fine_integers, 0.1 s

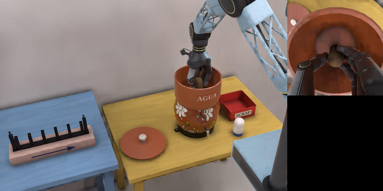R 675 148 287, -1 0 -100, 48 -88 -1, 44, tips 0 -32 179, 30 13 177, 0 35 181, -30 19 178. Camera -663 785 1286, 78 -21 -59, -29 -96 -5
67547,14762,28675,-30407,-7745,93,4438,0,-3238,17949,3034,1344,17726,0,3530,18125,-3034,1855,17821

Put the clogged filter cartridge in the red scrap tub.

67513,14584,28461,-28648,-12927,-17,2989,0,-2111,17645,3034,1044,17826,0,2557,17836,-3034,1351,17814
